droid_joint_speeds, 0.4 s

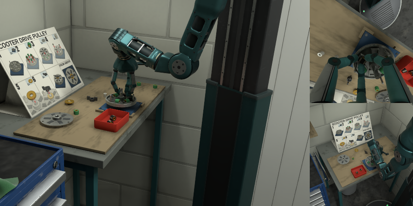R joints 69 10 99 -40 -99 -108, 143 -362 70, 0 0 -100, 87 49 0, 20, tips 0 -18 152, 16 9 152, -15 9 152. Torso joints 845. Base. Camera 1057 730 594, -66 -66 -37, -72 69 6

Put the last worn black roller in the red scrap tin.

[0.00, 0.00, -0.01, 0.00, 0.00, 0.01, 0.92, 0.000, 0.012, -0.001, -0.008, -0.005, 0.000, 0.010, -0.007, 0.000, 0.000, 0.000, 0.000, 0.000]
